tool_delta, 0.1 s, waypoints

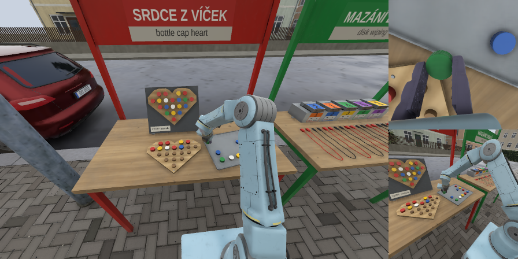R 102 587 621, 23 94 26, 77 -1 -64, 30. Base. Camera 659, 0 62 79, 100 0 0

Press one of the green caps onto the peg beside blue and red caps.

R446437474500500500470 B501500500
